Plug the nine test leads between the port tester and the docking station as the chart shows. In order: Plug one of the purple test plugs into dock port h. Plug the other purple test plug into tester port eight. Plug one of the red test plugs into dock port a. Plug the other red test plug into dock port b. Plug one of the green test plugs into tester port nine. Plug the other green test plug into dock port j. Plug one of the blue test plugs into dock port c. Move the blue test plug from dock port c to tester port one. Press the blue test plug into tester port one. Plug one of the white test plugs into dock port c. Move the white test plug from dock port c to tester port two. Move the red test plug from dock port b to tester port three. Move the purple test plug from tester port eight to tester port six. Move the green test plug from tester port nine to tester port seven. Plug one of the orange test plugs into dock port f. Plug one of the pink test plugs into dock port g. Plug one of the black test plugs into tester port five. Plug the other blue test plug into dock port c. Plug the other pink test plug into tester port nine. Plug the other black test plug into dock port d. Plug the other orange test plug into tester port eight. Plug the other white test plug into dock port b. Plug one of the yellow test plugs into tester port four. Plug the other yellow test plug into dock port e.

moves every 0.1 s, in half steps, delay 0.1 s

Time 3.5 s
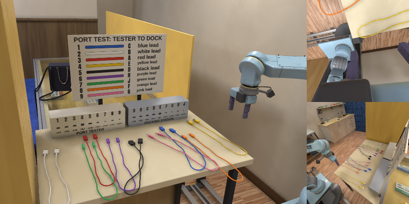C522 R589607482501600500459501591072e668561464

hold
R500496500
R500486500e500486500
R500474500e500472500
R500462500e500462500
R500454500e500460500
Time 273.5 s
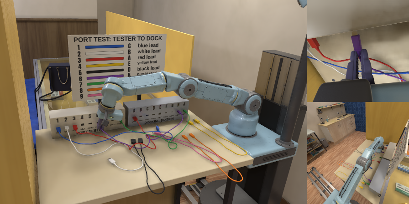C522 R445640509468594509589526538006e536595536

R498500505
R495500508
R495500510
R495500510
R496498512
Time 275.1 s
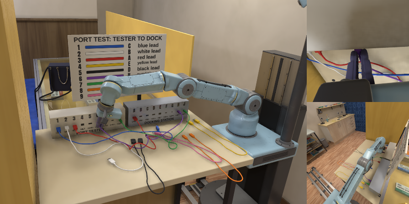C522 R443640512469595508589526539006e535595538

R497500508
R500500500
R499500498
hold
hold
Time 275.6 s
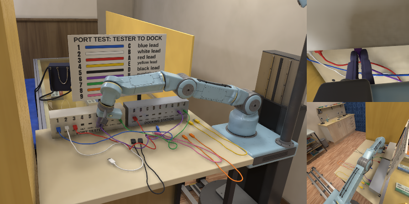C522 R443640512469595509589526538006e535596538

R500500500500500500514
R500500500500500500511
hold
hold
hold
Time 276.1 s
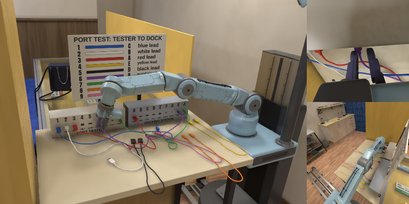C522 R443640512469595509589526538017e535596537

R499498498
R499494498
R510476492
R525456486501500497500
R547442484503500490500
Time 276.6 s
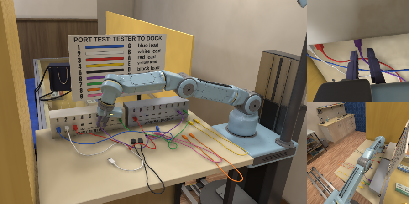C522 R446635510469595509589525538017e537592536

R560448490504500483500
R567460519507500480500
R561480554509500479500
R551502573507500480500
R541520574506500481500
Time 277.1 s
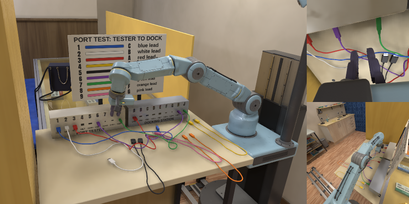C522 R461627518485598515591508540017e545573540

R520542552505500485500
R506556528503500492500
R499554513
R498538507
R499522503
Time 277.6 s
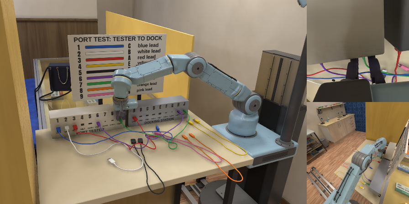C522 R464639527492598518592501540017e544572543

R500508500499500498500
hold
R500500500
hold
R502500499
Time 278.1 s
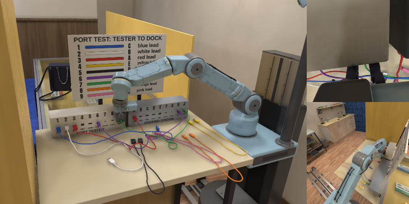C522 R464640527492598518592500540017e544573543

R504500500503500501500
hold
R503498501
hold
hold
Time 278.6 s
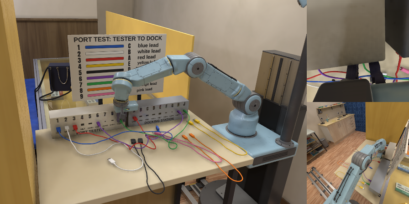C522 R464640527492598519592500540017e544572543

hold
R500502500500500500483
hold
hold
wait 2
R500500500
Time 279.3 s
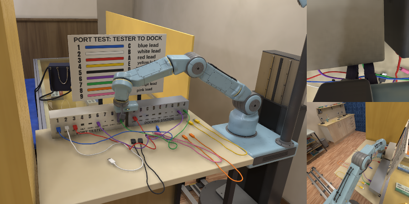C522 R465640527492598519592500540009e544572543

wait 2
R501500497
R503500492
R506500487
R508500482
R509500479
R510500477
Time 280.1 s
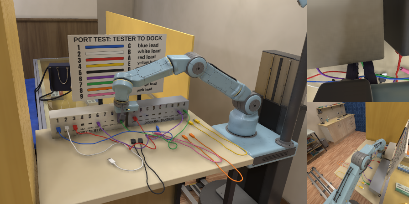C522 R465640525491598519592500540009e545571541

R508500482
R501500487
R485498482499500503500
R467498474497500508500
R448500470496500512500
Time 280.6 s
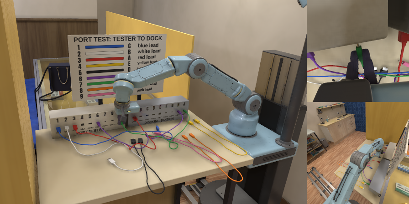C522 R464640520490598518592502540009e544575539

R439500474495500515500
R445502485496500512500
R461500498497500508500
R478500500
hold
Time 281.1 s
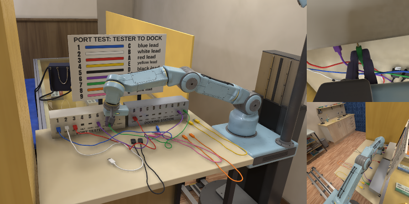C522 R451640516481597514591512540009e537590537

hold
hold
R500500504
R497498508
R493498511
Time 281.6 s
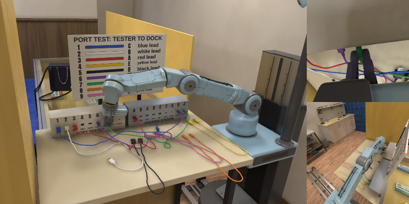C522 R451640516481597514591512540009e537590538

R494500513
R496500512
R494500513
R493498515
R494500517
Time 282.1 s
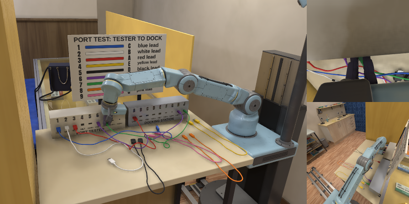C522 R449640519481597514591512540009e536591539

R494500517
R491500521
R493500520
R496500512
R498500505
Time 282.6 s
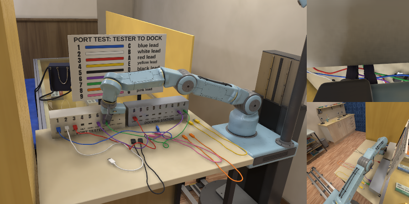C522 R449640520482597513591512540009e535591540

R502500499
R502500499503500501500
hold
hold
R500498500500500500514
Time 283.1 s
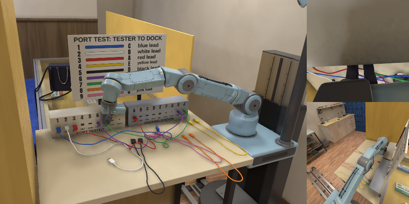C522 R449640520481597514591512540009e536591540

R500498500500500500512
hold
hold
hold
R499498498
R502488495
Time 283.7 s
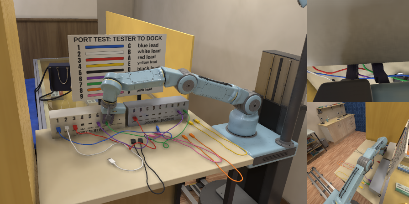C522 R449640520481597514591512540021e536591540

R510472488
R523466487
R535478491
R545490494502500499500e536426504
R548494492501498497500e536432505
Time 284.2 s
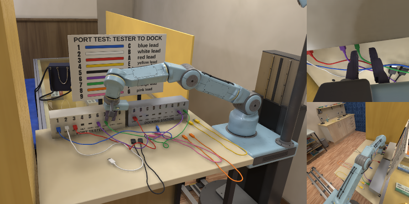C522 R455634518481597514591512540021e542579539

R563494491
R580494491501498497500
R590496489500496496500
R597498491500496496500
R601498490502496495500
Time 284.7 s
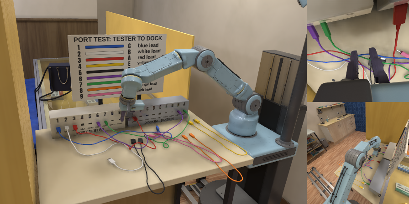C522 R475633515483597514590510543021e557557540

R604500486502496495500
R603502484502496495500
R601502485502496495500
R599504484502496495500
R599504484502496495500
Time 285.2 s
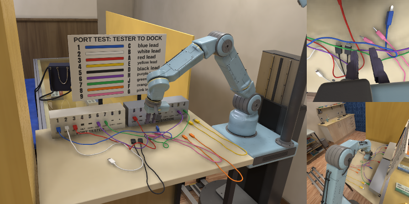C522 R503633512485598516588506547021e575544540

R601504483502496495500e551468511
R601504483500496496500
R594504483500496496500
R588504484500496496500
R576504486
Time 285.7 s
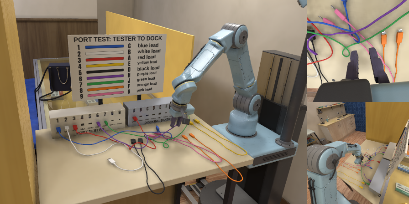C522 R530634508488598517586502550021e588536542

R560502490501498497500
R540500493
R516500498
hold
hold
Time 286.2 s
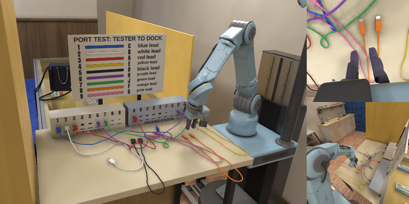C522 R541634506489598517586501551021e593534543

R492524518499504498500
R486550535499506498500
R483562539502506499500
R487556528500504500500
R493548515
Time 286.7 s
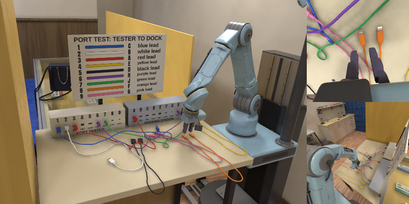C522 R539645512491598518588500548021e587537541

R497534508
R498516501
hold
hold
hold
R500502500500500500479
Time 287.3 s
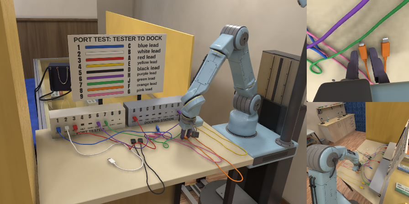C522 R538651514491598517588500548021e585539539

hold
hold
hold
hold
hold
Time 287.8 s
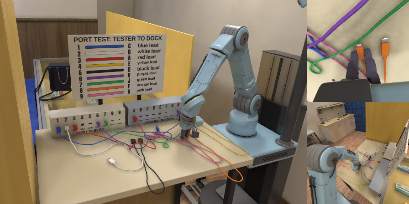C522 R538651514491598517588500548012e584539539

R501488497
R503462492
R504440494
R502432499500502500500
R492440518502504499500
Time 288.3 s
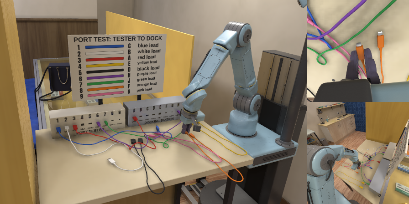C522 R538639513491598517588500547012e590535544

R477462547502506499500
R464482574500506500500
R460494586500506500500
R458498591500506500500
R457502589500506500500
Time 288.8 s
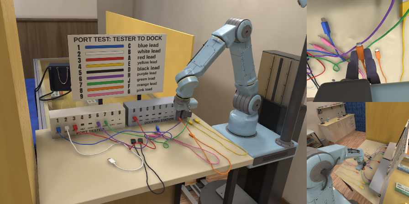C522 R529634532492598518591500542012e590532552

R464510576500504500500
R471524560
R478528545500502500500
R485520534
R491510523
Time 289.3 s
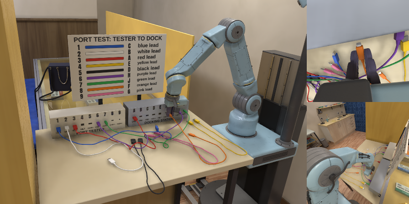C522 R522639547493598518592500540012e584534556

hold
hold
hold
R499500503
R496500506
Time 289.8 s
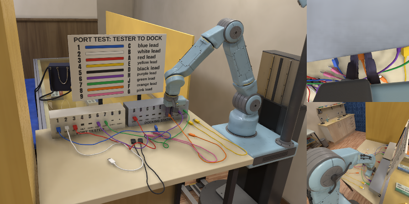C522 R521639548493598518592500540012e583534556

R495500508
R495500510
R495500510
R494500513
R493500515503500501500
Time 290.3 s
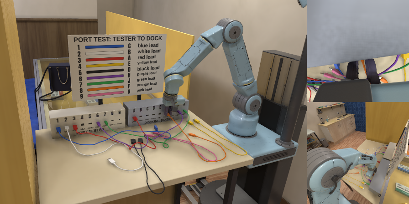C522 R520639550493598517592499540012e583534557

R494500517
R495500515
R495500510
R500500504
R501500497
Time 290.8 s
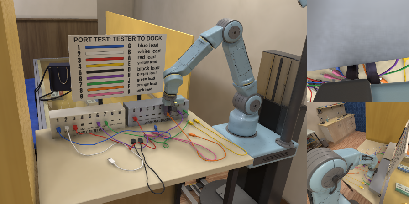C522 R520639551493598518592500540012e583534557

R501500497
hold
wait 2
R501500502
R498500507
R497500510
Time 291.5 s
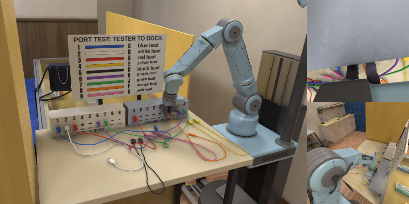C522 R520639551492598518591500540012e583534557

R496500512
hold
hold
R499500503
R503500497e499500503
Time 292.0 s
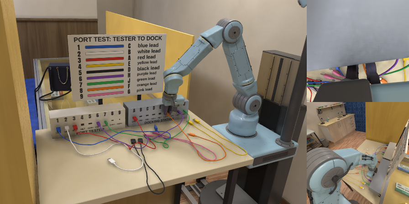C522 R520639551493598518592500540012e583534557

R502500495
hold
hold
R503500497499500498514
R503500497497500499506
hold
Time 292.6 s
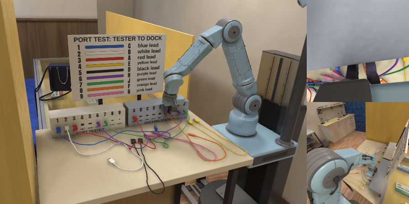C522 R520639551493598519591499540017e582534558

R502500499500500500500
R500500500
R497498499
R499486492
R503468480500496500500
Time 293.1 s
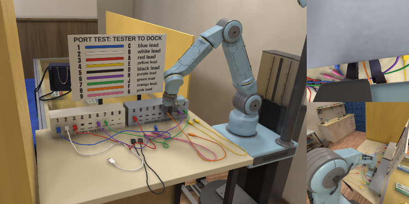C522 R520639550493598518591499540018e583534558

R504462464500486500500
R498474445500472500500
R495488436500464500500
R492494439501460502500
R491500443501460502500
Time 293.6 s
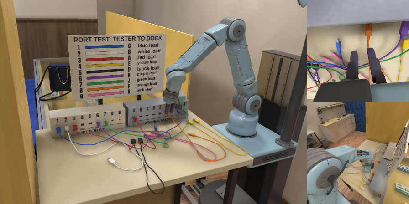C522 R520632537489598516580500560018e586533555

R491502443500462500500
R491504443500462500500
R489506442500462500500
R489506442501464502500
R489508444501468502500
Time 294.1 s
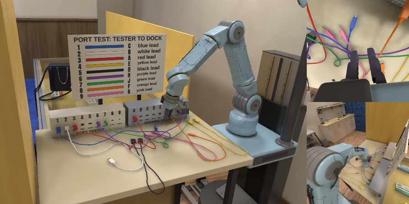C522 R517633522483598511554500584018e582536551

R493506458500478500500
R495502481
hold
hold
hold
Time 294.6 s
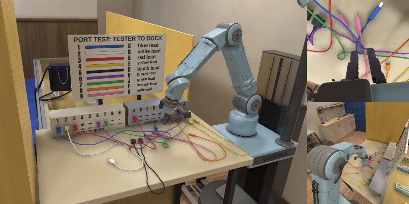C522 R516634515482598509542500591018e580537549

R480514510
R460526519
R450532525
R452534525498498501500
R457542521
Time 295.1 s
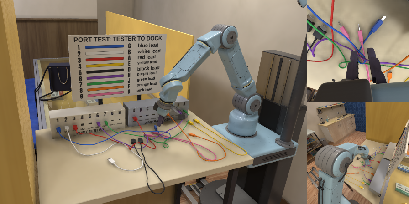C522 R508639519482598509542500591018e572542549

R467548515
R487544505500500500500
R506534498
R518520491
R522508490
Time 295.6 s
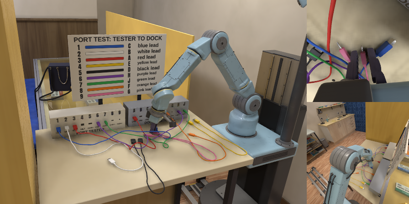C522 R503650521482598508542500591018e567546547

R514502492
hold
hold
hold
R502502499500500500482
hold
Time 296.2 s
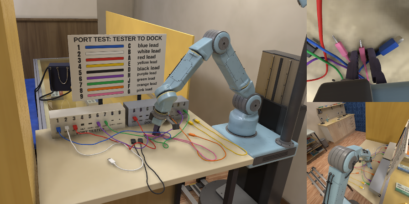C522 R506651520481598508542500591018e568546546

hold
hold
R497498503
R489484515500502500500
R483468530500506500500
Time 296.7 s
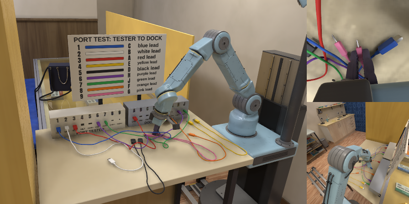C522 R505650520482598508542500591009e568545547

R502454538500516500500
R525448538500528500500
R546452532500534500500
R553464527499536498500
R555472526499536498500
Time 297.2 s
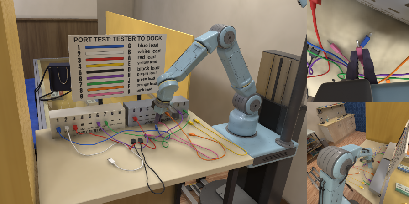C522 R511638529484598512561501580009e579537552

R557478526500536500500
R559484527500538500500
R561488530500536500500
R560496535499534498500
R555506539499532498500
